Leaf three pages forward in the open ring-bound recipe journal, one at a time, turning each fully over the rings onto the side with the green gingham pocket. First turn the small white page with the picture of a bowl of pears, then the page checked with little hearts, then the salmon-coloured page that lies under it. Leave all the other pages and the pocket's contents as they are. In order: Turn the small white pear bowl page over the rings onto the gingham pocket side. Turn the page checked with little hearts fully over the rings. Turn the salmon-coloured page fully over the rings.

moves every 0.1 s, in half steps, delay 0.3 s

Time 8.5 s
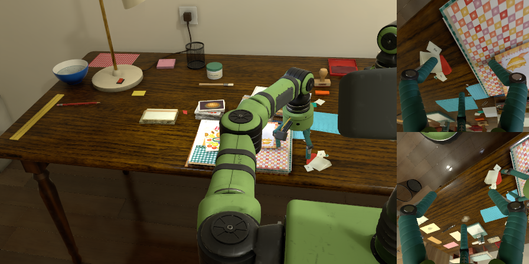C536 R595641437500600500402500521102e633603381 L558679470507600505402506520101e511622411

L482468504505500522500
L476466505505500520500
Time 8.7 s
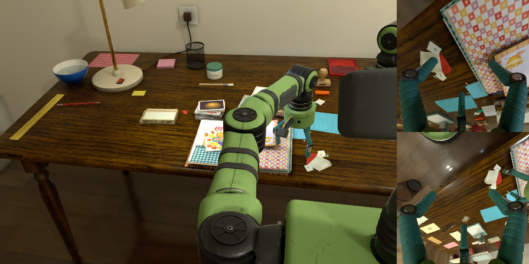C536 R595641437500600500402500521102e633603381 L557677470502600506402500521101e514620410

L472466504502502516500
L466466502501508510500
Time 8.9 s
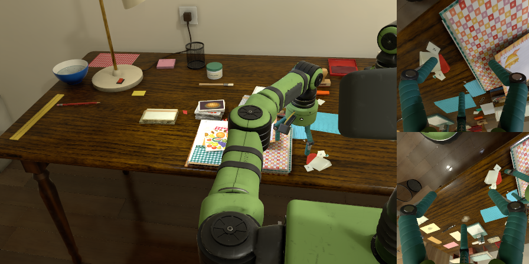C536 R595641437500600500402500521102e633603381 L555674470494599508402493521101e516618410

L464468501499514504500
L472478500
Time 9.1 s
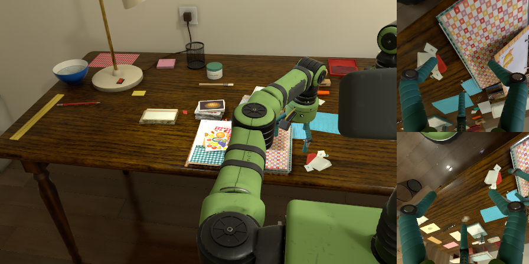C536 R595641437500600500402500521102e633603381 L554672470491599509403489521102e517617409

L484488498
hold
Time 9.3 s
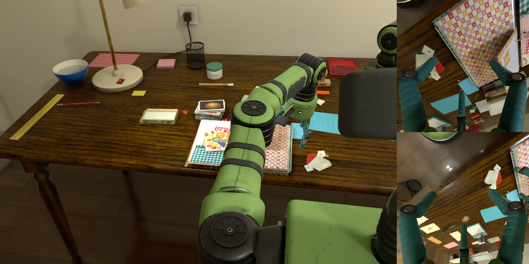C536 R595641437500600500402500521102e633603381 L551669470489599509404487524102e514615410

hold
hold
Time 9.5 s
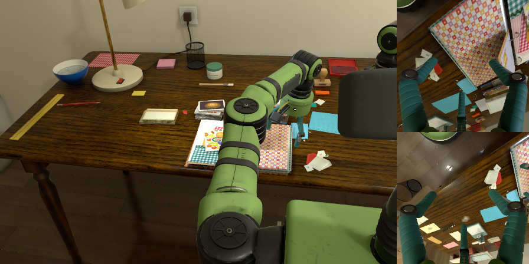C536 R595641437500600500402500521102e633603381 L549667470489599509405487527102e512614410

hold
L496498499500516498500
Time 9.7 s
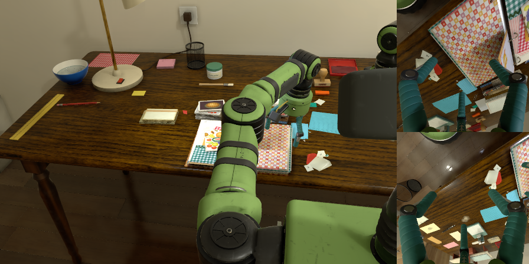C536 R595641437500600500402500521102e633603381 L549667470489599509405487527102e512614410

L492494499500532498500
L486492500502546498500e452490504
L484490500502550500500e452488500
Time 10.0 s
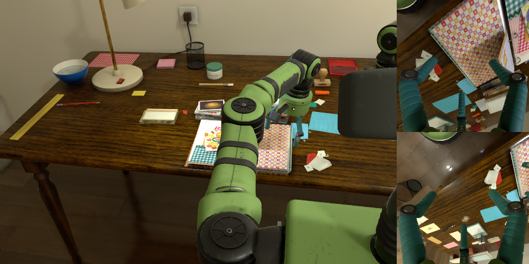C536 R595641437500600500402500521102e633603381 L549667470490599509405487528102e511614410

L482492500504550499500
L482494500502550500500
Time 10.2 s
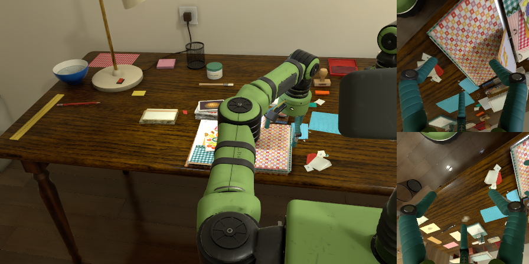C536 R595641437500600500402500521102e633603381 L547666470492599511410488543102e508614411

L480494503504548501500
L478494503504548501500
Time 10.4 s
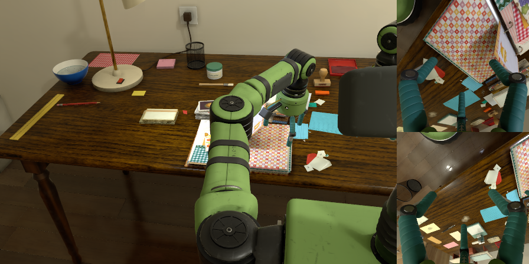C536 R595641437500600500402500521102e633602381 L546666470493599513415487552102e504613411

L476494503504548501500
L474494505504550501500
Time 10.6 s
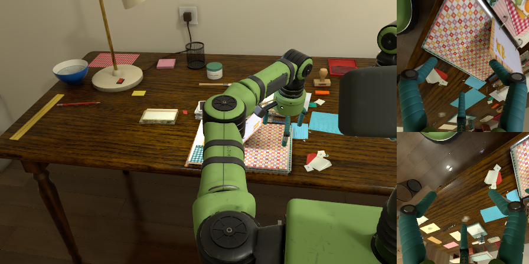C536 R595641437500600500402500521102e633603381 L545666470495599514424487563102e500613411

L473494508504550501500
L471496510504548503500
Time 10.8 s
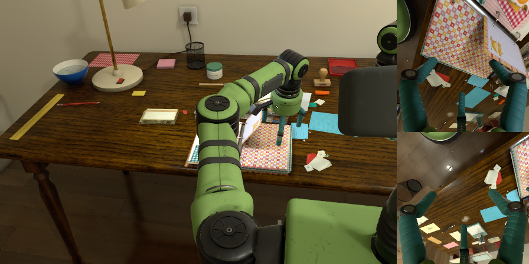C536 R595641437500600500402500521102e633603381 L543665471496599516433485573102e497613411

L469498510506548503500
L469498512506548503500
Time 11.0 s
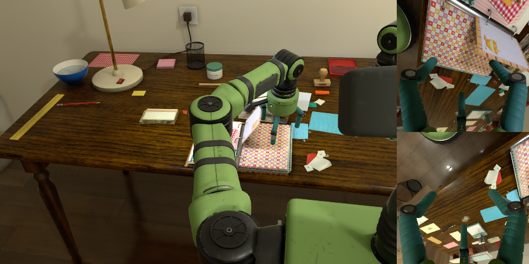C536 R595641437500600500402500521102e633603381 L541664471498598518444484581102e493613411

L468498514506548503500e463498493
L468498516507548505500e469494492
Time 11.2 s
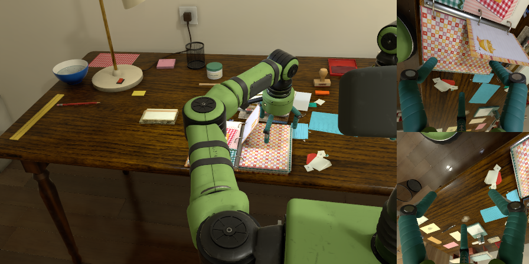C536 R595641437500600500402500521102e633603381 L538664472500598520459482589102e490613410

L466498519507548505500
L464498521509548507500
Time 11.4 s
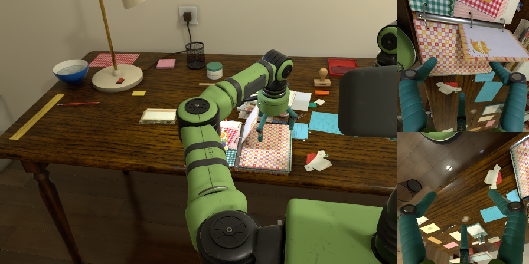C536 R595641437500600500402500521102e633603381 L536664473502598521468480593102e487613410

L465498523509548505500
L463498525509546505500
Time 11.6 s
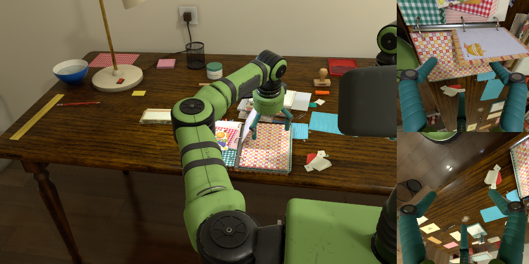C536 R595641437500600500402500521102e633603381 L533664474503597523482478596102e485613409

L464498531507544505500
L463496537505538505500
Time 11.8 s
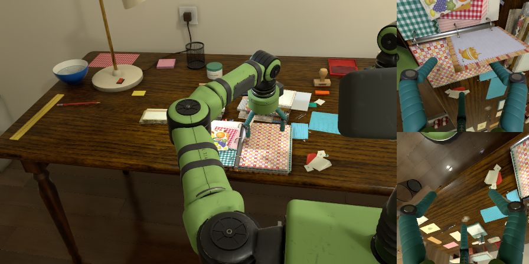C536 R595641437500600500402500521102e633603381 L530664476505597525495476597102e483613409

L465496541503526504500
L467496541
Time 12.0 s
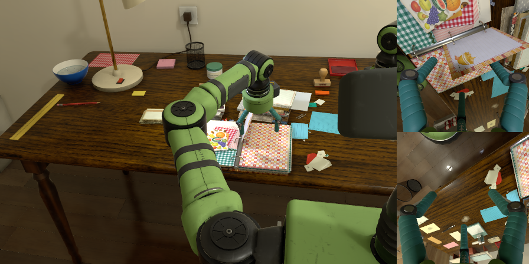C536 R595641437500600500402500521102e633603381 L527663479508596526511473596102e481614408

L456502532
L441508524
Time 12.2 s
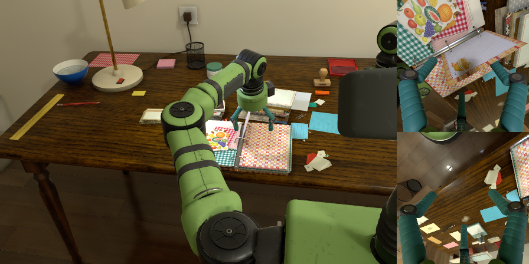C536 R595641437500600500402500521102e633603381 L524663482508596526517473595102e482614409

L431514515502500498500
L429518513501498496500
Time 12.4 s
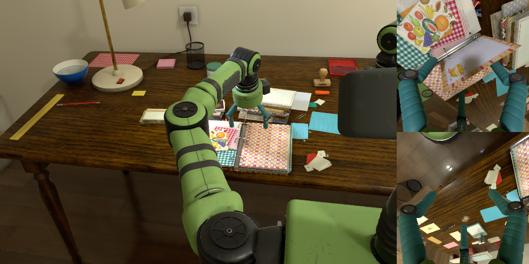C536 R595641437500600500402500521102e633603381 L522663485509596526519473594102e483614409

L437522512
L447530511500500498500
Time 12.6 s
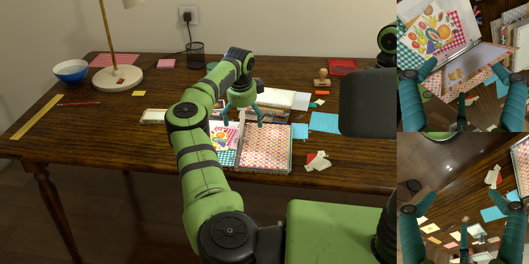C536 R595641437500600500402500521102e633603381 L516664486509596526519473594102e481615409

L455540510498500498500
L463546507499500496500
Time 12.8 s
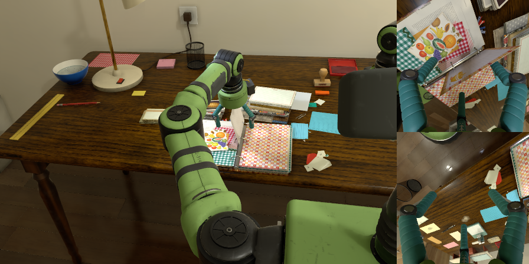C536 R595641437500600500402500521102e633603381 L511666487510596526518472594102e479616408

L471548506
L478546503500500498500e492516499
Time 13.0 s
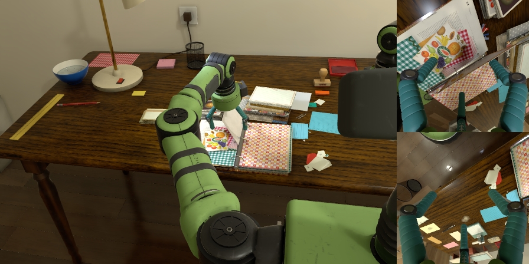C536 R595641437500600500402500521102e633603381 L507668488511596526519473594102e478618408

L486538504
L490530503
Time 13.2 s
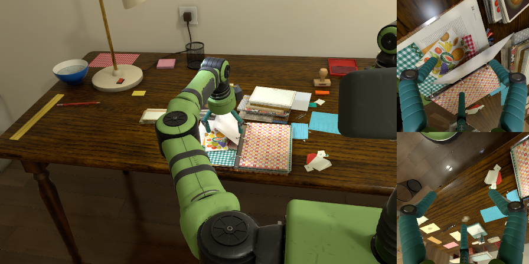C536 R595641437500600500402500521102e633603381 L504673489512596526518472594102e477620407

L494518503
L492508501
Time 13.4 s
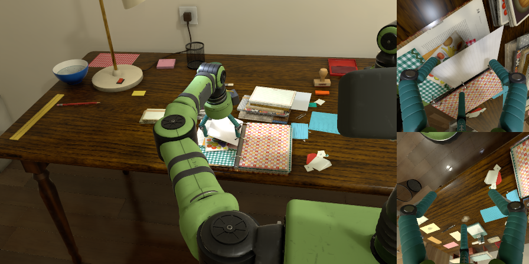C536 R595641437500600500402500521102e633603381 L503676489512596525518473594102e476621407

L490502501
L486500502
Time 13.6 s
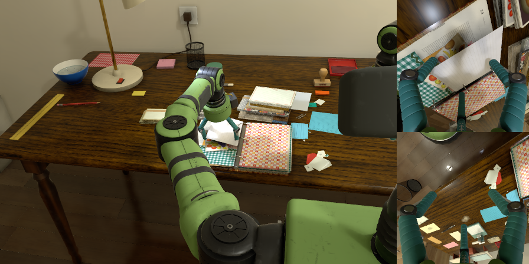C536 R595641437500600500402500521102e633603381 L502678489512596525518473595102e477622407

L488498502
L492494501500498500500
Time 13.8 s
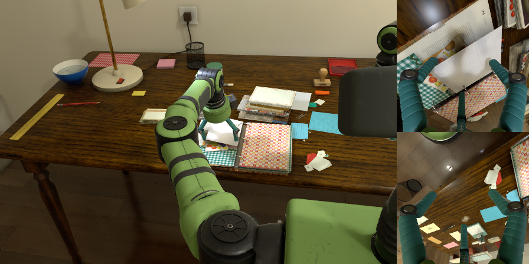C536 R595641437500600500402500521102e633603381 L501678490512596525518473594102e477622407

L500486500498494500500
L507476495498486498500
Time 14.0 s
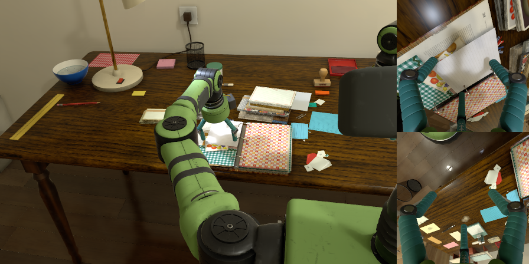C536 R595641437500600500402500521102e633603381 L500678490512596525518473594102e476622407

L522470487494476497500
L538466479494468497500
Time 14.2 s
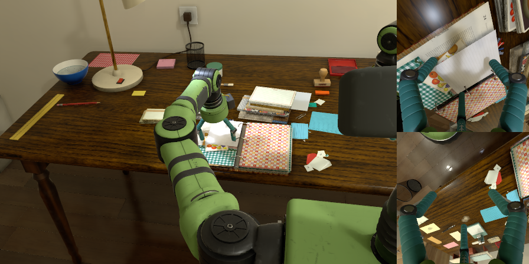C536 R595641437500600500402500521102e633603381 L500677490512596525517473595102e476622407

L553468471489460495500
L564474465489456495500
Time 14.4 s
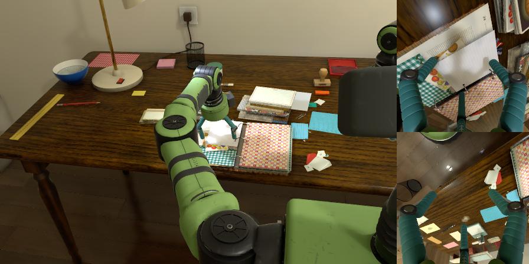C536 R595641437500600500402500521102e633603381 L501675489511596525512474596102e476621407

L568480463487452496500
L571484460487452496500
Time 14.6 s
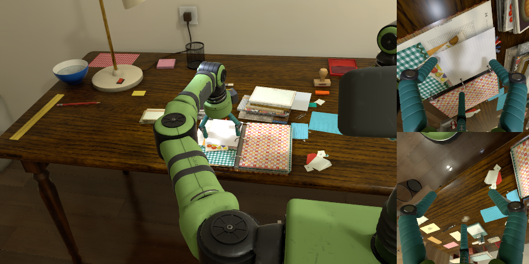C536 R595641437500600500402500521102e633603381 L506672486509597523498477597102e476619407

L571488460487452496500e525484507
L573490460487452496500e527484505
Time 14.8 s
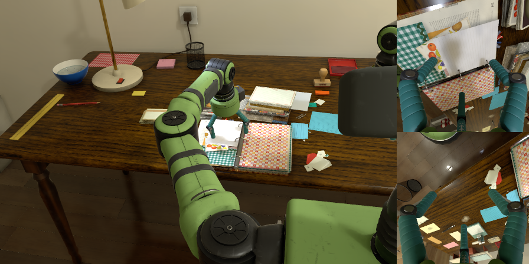C536 R595641437500600500402500521102e633603381 L510670484508597522489479597102e477618408

L573492460487452494500
L573494460487452494500
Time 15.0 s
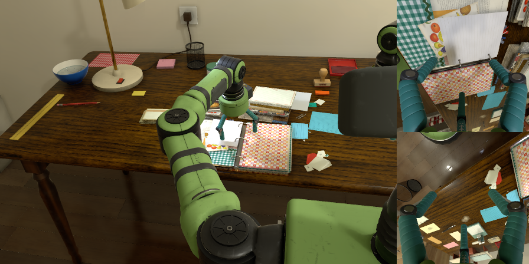C536 R595641437500600500402500521102e633603381 L517669480506598519472484595102e479617408

L573496460487452494500
L573498460487452496500
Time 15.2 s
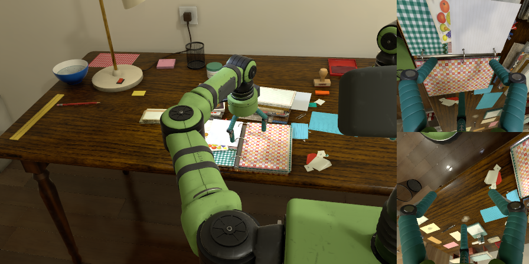C536 R595641437500600500402500521102e633603381 L522669477505598517462486592102e482615409

L575498460487452496500
L575500460487452496500
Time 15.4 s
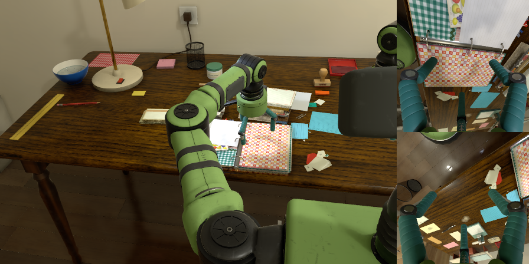C536 R595641437500600500402500521102e633603381 L528668474505599514450490586102e484615409

L575502460487452494500
L573502460487452494500e543496506
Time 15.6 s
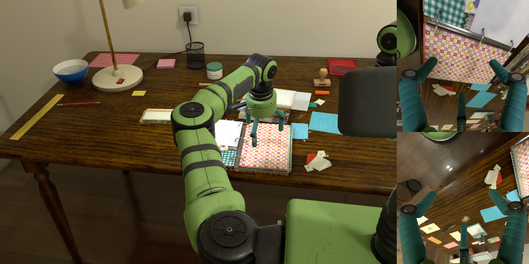C536 R595641437500600500402500521102e633603381 L534668471504599511439494579102e488615410

L573504460487452494500
L574504462487452496500
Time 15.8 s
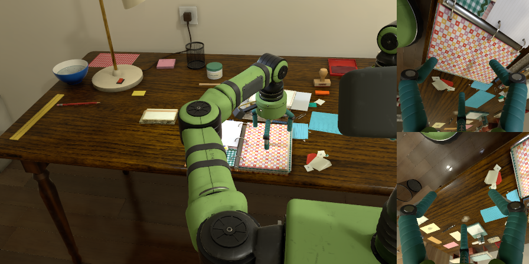C536 R595641437500600500402500521102e633603381 L541668467505600508426498567102e491615411

L576506462489452495500
L576506464489452495500
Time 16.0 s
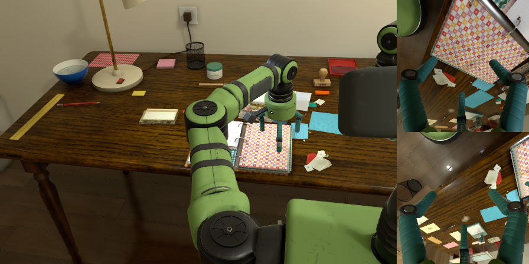C536 R595641437500600500402500521102e633603381 L546668464505600505420501559102e494615411

L568508467489456495500
L559508472489462495500
